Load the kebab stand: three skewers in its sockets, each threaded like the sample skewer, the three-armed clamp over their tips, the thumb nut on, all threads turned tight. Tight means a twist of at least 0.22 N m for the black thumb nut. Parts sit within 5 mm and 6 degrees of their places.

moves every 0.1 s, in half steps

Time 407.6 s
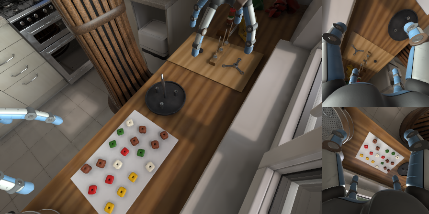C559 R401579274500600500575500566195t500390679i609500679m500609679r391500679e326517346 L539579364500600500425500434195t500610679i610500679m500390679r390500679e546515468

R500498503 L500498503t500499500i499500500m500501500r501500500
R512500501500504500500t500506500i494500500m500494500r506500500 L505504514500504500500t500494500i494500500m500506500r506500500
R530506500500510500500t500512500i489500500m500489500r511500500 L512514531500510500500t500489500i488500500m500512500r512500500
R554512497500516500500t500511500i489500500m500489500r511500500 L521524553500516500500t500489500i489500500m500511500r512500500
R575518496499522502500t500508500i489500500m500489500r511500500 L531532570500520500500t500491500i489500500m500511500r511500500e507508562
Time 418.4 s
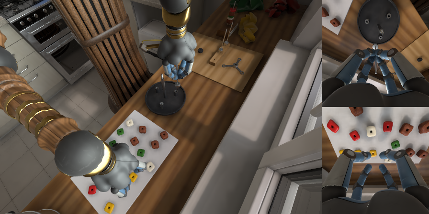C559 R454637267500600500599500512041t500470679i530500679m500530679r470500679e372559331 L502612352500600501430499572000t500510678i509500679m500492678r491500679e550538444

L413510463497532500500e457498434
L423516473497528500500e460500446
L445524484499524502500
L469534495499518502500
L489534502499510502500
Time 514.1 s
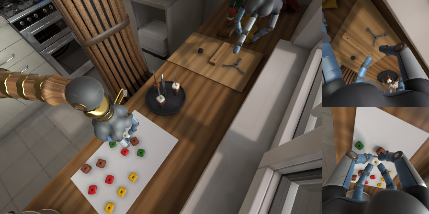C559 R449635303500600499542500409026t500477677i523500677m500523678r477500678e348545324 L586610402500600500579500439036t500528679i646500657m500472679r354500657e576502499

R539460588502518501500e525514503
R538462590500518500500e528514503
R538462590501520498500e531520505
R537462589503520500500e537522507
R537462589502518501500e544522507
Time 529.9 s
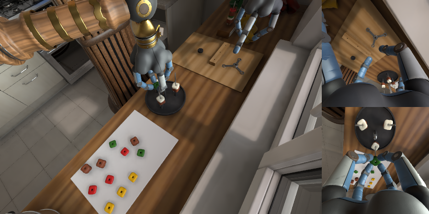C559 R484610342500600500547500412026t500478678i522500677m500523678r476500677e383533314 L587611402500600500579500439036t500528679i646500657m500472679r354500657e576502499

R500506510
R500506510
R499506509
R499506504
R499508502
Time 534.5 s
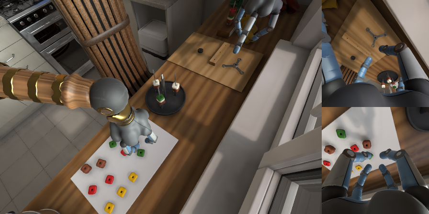C559 R464635294500600501595500469041t500469679i531500679m500530679r470500679e367527311 L586610402500600500579500439036t500528679i646500657m500472679r354500657e576502499

R475548447498474499500
R483540465497480500500
R491530486497488500500
R497522498
hold
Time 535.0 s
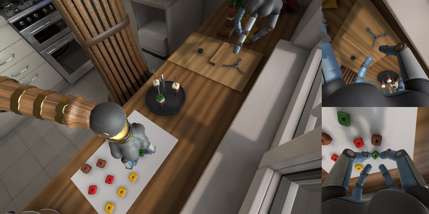C559 R461644287500600500598500481041t500469679i531500679m500530679r470500679e368530312 L586610402500600500579500439036t500528679i646500657m500472679r354500657e576502499

hold
hold
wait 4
R500498503
hold
hold
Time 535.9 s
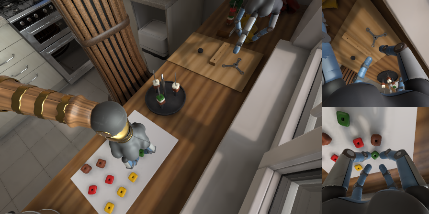C559 R461644288500600500598500481041t500469679i531500679m500530679r470500679e369531312 L586610402500600500579500439036t500528679i646500657m500472679r354500657e576502499

hold
R497514500
R497528500
R499534502e520516507
R499532502
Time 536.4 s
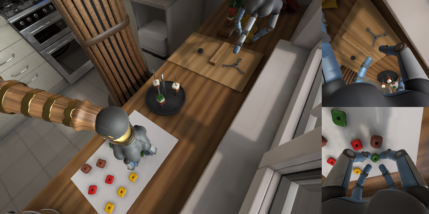C559 R461650287500600500598500481041t500469679i531500679m500530679r470500679e370533313 L586610402500600500579500439036t500528679i646500657m500472679r354500657e576502499

R499526502
R498518503
R498508503
hold
Rm500501500
hold
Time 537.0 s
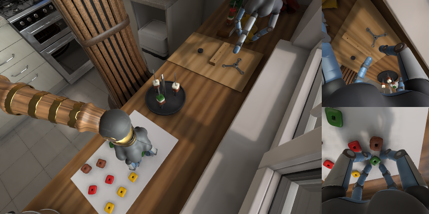C559 R461654288500600500598500481041t500470679i530500679m500530679r470500679e372535315 L586610402500600500579500439036t500528679i646500657m500472679r354500657e576502499

Rt500503500i497500500m500497500r503500500
Rt500505500i495500500m500495500r505500500
Rt500505500r505500500
Rt500505500i495500500m500495500r505500500
Rt500502499i497500499m500497499r503500499
Rt500505498i493500497m500493497r507500497
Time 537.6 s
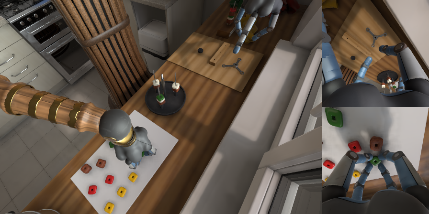C559 R461654288500600500598500481030t500476679i525500679m500525679r475500679e372535315 L586610402500600500579500439036t500528679i646500657m500472679r354500657e576502499

Rt500507496i489500494m500489494r511500494
Rt500507497
R499496502
R500478503i491500496m500491496
R502458507500502500500
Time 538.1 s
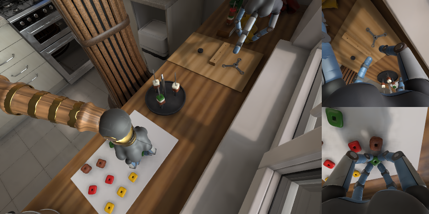C559 R461653288500600500598500481026t500477678i523500678m500523677r477500678e371535314 L586611402500600500579500439036t500528679i646500657m500472679r354500657e576502499

R512446524500506500500e500476490
R525444543500508500500e507478490
R536442559500510500500e516482492
R542440568500510500500e521484491
R542438571502510501500e528484493
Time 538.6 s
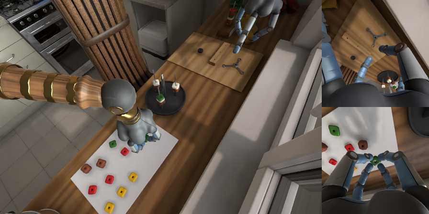C559 R468638298500600499597500474026t500477678i523500678m500523678r477500678e371528311 L586610402500600500579500439036t500528679i646500657m500472679r354500657e576502499

R543438574503510500500e532488494
R542438571503512500500e536488494
R542440571502512501500e541488495
R542440571500510500500e544488497
R543442573500508500500e548490498
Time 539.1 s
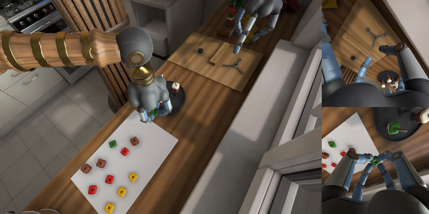C559 R480621318500600499593500464026t500477678i523500678m500523678r477500678e380524310 L586610402500600500579500439036t500528679i646500657m500472679r354500657e576501499

R544446575502510501500e553494502
R547452579503512500500e561496505
R550462581501512498500
R549472583500510500500
R547484579500510500500
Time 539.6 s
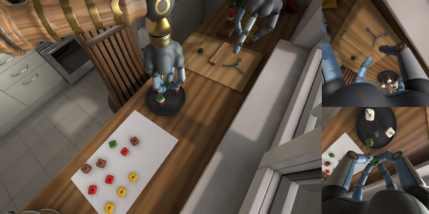C559 R495608342500600500589500453026t500477678i523500678m500523678r477500678e395524312 L587611402500600500579500439036t500528679i646500657m500472679r354500657e576501499

R541494572500510500500e563510519
R531502555501508498500e551506515
R523504539501506498500
R511504525
R504502515
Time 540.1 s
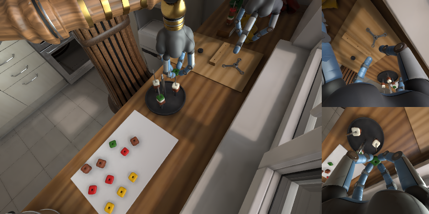C559 R503608356500600500585500448026t500477678i523500678m500523678r477500678e407526316 L587611402500600500579500439036t500528679i646500657m500472679r354500657e576502499

R501502506
R499500502
hold
hold
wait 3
R497498500500502500500
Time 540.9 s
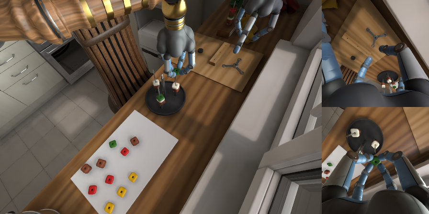C559 R504608357500600500585500447026t500477678i523500678m500523678r477500678e408527316 L587611402500600500579500439036t500528679i646500657m500472679r354500657e576502499

R496498502t500507496r509501496
R495500506
R494502508
R495504511
R495504511
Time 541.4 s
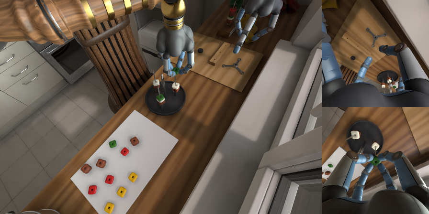C559 R503609359500600500585500447026t500478678i523500678m500524678r477500678e408528316 L587611402500600500579500439036t500528679i646500657m500472679r354500657e576502499

R496504509
R495504506
R494506508
R494506508
R495506506
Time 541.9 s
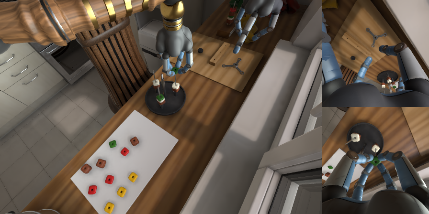C559 R502611361500600500585500447026t500478678i523500678m500524678r477500678e408529317 L587611402500600500579500439036t500528679i646500657m500472679r354500657e576502499

R498508503
R497510500
R497510500
R497508500
hold
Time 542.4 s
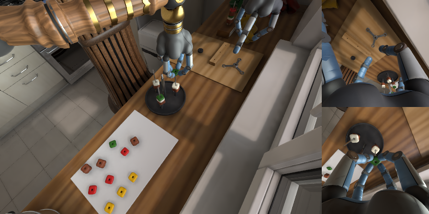C559 R503614361500600500585500447026t500478678i523500678m500524678r477500678e408531318 L587611402500600500579500439036t500528679i646500657m500472679r354500657e576502499

hold
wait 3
R496500499
Rt500506498r509499496
hold
hold
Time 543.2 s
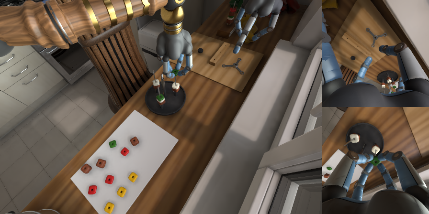C559 R502614361500600500585500447026t500478678i523500678m500523678r477500678e408531318 L587611402500600500579500439036t500528679i646500657m500472679r354500657e576502499

hold
R497516500
R497534500e504512508
R497552500e506518512
R497560500e504524515
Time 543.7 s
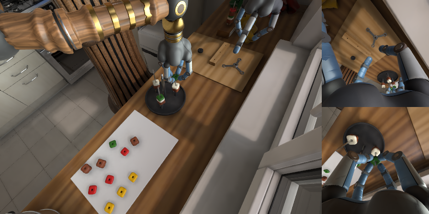C559 R502623361500600500585500447026t500478678i523500678m500523678r477500678e408533319 L587611402500600500579500439036t500528679i646500657m500472679r354500657e576501499

R496558502
R497548500
R497534500
R497522500
R497510500
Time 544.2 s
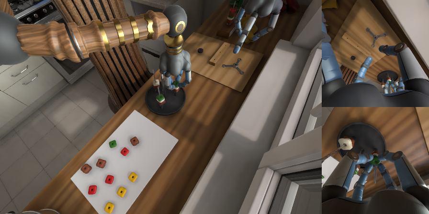C559 R502634361500600500585500447026t500478678i523500678m500523678r477500678e408539323 L587611402500600500579500439036t500528679i646500657m500472679r354500657e576501499

hold
hold
Rt500505497i493500497m500493497r507500497
R498500499t500502499i498500499m500498499r502500499
Rt500499500i501500500m500501500r499500500
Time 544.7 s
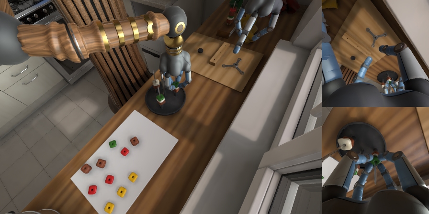C559 R503634361500600500585500447027t500477678i524500678m500524678r476500678e408539323 L587611402500600500579500439036t500528679i646500657m500472679r354500657e576501499

R497498500t500499500i501500500m500501500r499500500
R496496502t500498500i502500500m500502500r498500500
R497492500t500498500i502500500m500502500r498500500
R497474500t500494500i505500500m500505500r495500500
R497452500m500504500e505476486
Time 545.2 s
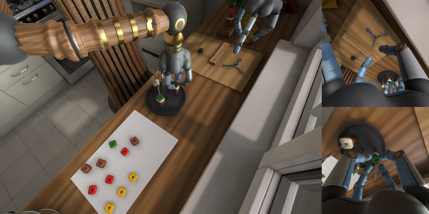C559 R502630361500600500585500447037t500472679i528500678m500528678r472500678e408539322 L587611402500600500579500439036t500528679i646500657m500472679r354500657e576501499

R496426499e507462480
R496408499e504460481
R491408496500504500500e499462482
R483422490502510501500r499500500e489470482
R466446472502514501500e469482482
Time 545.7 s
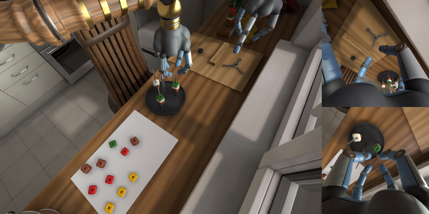C559 R500608359501600500582500443041t500470679i530500678m500530678r470500678e406528316 L587611402500600500579500439036t500528679i646500657m500472679r354500657e576501499

R447470457502516501500e447490481
R431486445500516500500e427494481
R419498438499518502500e417498484
R417510434500518503500e411504489
R418520435502518501500e411508497
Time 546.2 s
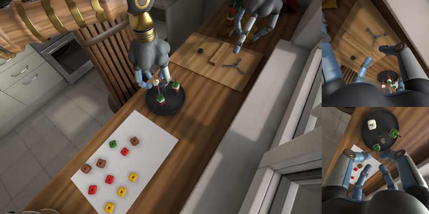C559 R481607342500600500571500430041t500470679i530500678m500530678r469500678e384527311 L586610402500600500579500439036t500528679i646500657m500472679r354500657e576502499

R420528439500518500500e414508502
R424534442500516500500e419508505
R427540441500516500500e426512510
R425544440499516502500e431512514
R427546441499516502500e434512516
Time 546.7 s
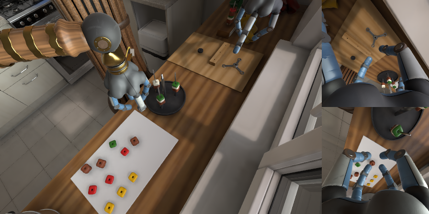C559 R460618325500600500559500420041t500470679i530500678m500530678r469500678e359530313 L587610402500600500579500439036t500528679i646500657m500472679r354500657e576502499

R428548442500516500500e437512518
R428548442500516500500e440514521
R428546442500516500500e445512521
R427546444499516502500e450510521
R427544444497516500500e455510521
